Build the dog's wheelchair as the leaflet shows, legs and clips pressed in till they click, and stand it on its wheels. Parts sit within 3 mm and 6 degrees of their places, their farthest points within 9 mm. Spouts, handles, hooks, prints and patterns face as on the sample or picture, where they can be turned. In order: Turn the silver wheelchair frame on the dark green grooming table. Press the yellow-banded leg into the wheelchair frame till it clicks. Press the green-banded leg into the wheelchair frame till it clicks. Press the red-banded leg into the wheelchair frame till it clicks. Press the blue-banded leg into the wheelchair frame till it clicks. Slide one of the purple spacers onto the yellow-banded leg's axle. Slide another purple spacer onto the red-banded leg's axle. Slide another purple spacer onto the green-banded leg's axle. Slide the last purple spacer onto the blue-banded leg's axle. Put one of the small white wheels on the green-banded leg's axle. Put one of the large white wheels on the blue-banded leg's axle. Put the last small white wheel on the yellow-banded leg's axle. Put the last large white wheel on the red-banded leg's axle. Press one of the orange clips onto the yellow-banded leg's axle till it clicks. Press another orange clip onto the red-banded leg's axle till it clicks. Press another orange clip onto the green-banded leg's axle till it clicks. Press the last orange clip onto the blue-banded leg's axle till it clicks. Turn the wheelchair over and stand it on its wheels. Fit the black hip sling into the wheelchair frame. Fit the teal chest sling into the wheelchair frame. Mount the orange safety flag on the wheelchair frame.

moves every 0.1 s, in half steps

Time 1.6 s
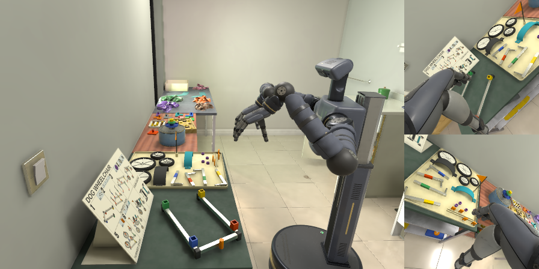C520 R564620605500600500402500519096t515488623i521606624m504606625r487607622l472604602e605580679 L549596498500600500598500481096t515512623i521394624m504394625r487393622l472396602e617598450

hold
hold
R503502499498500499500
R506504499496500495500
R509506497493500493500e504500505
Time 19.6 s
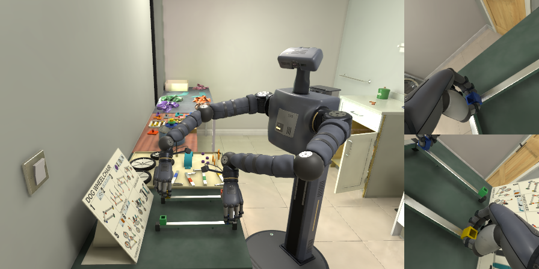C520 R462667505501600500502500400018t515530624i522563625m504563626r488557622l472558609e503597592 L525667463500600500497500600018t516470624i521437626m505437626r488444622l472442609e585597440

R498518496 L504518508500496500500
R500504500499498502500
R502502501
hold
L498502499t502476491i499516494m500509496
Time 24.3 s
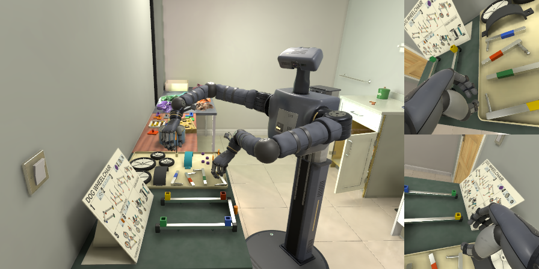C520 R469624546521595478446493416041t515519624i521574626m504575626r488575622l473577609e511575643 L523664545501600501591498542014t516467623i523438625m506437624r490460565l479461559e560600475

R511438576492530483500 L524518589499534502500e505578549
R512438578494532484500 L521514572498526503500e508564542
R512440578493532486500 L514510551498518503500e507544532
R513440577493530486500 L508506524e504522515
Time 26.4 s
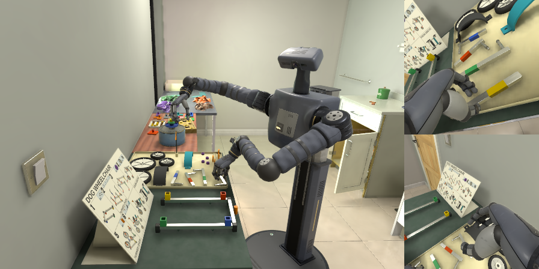C520 R474600576527587458416500446041t515519624i521574626m504575626r488575622l473577609e533577668 L525675559500600500597500525022t515472624i524435625m506435625r490460566l478461559e567626486

L494510498e512518501
L497510498t500495500i500504500m500504500e511518502
L498506499t500494500i500505500m500505500e511518502
Lt500494500i500505500m500505500e511516502
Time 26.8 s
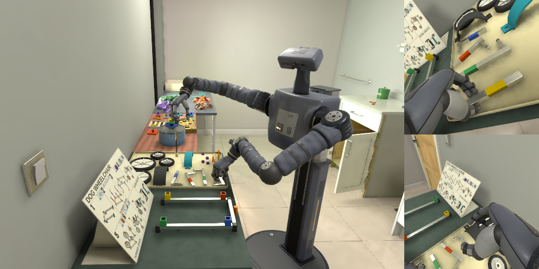C520 R474600576527587458416500446041t515519624i521574626m504575626r488575622l473577609e533577668 L524677559500600500597500525017t515470625i524438625m506438625r490460566l478461559e569630486

Lt500494500i500505500m500505500e511516502
Lt500496500i500505500m500505500
Lt500499500m500500499e506510502
Lt501490497i499503499m500503498
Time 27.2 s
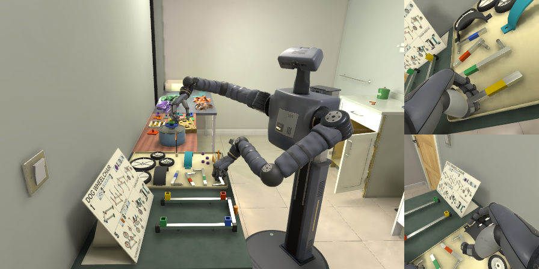C520 R474600576527587458416500446041t515519624i521574626m504575626r488575622l473577609e533577668 L524677559500600500597500525012t515468626i525442626m506441626r490460566l478461559e571632487

Lt502482494i498506497m500507496r500500497l501500497
Lt502477491i497509496m499510496
L500496500i498510496r500500497
L500488500t502479492i498511496m499511495r500500497l501500498
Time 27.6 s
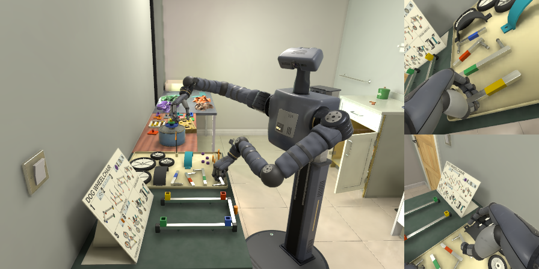C520 R474600576527587458416500446041t515519624i521574626m504575626r488575622l473577609e533577668 L524677559500600500597500525009t515465624i524442626m506441625r490460563l479461557e571633487

L500472500l501500498
L500462500r500500497l500500498
L502458501r500500497l500500498
L500460500
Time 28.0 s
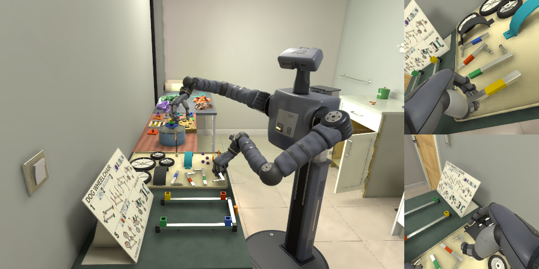C520 R474600576527587458416500446041t515519624i521574626m504575626r488575622l473577609e533577668 L524669559500600500597500525009t515466624i524442626m506441625r490460560l479461554e570630487

L500470500r500499497l500499498e487478498
L500480500e486476495
L501490498e492486497
Lr499499499l500499499
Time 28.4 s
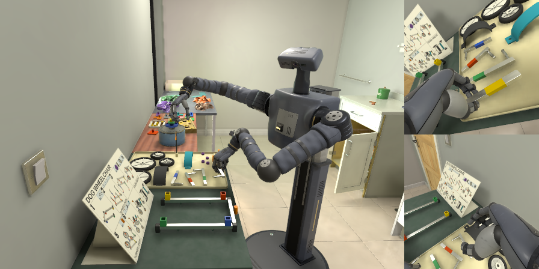C520 R474600576527587458416500446041t515519624i521574626m504575626r488575622l473577609e533577668 L524665559500600500597500525009t515466624i524442626m506441625r490459557l479460552e567626487

hold
hold
L495498497496504502500t502480493r500498499l500499499
L488492492491508506500
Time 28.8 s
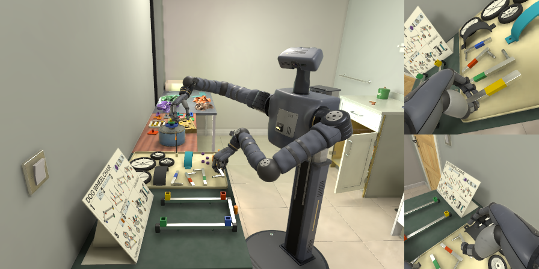C520 R474600576527587458416500446041t515519624i521574626m504575626r488575622l473577609e533577668 L523664558499600498597502523009t515466624i524442626m506441625r490458556l478458551e567626486

L480486484488514511500
L473482476483520515500
L469480471479522517500e497484479
L469478471478522519500e502492479
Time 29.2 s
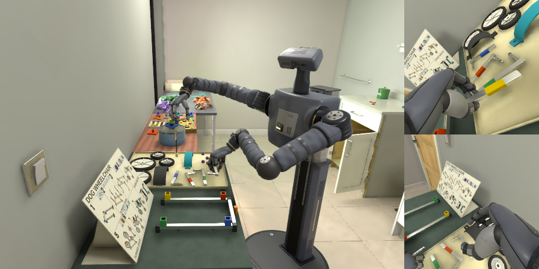C520 R474600576527587458416500446041t515519624i521574626m504575626r488575622l473577609e533577668 L517660552486598485599515507009t515466624i524442626m506441625r490457556l478458551e565621483

L469478471478522519500e507500478
L469480471478522519500e513510477
L469480471478522519500e512508475
L467480470478524519500
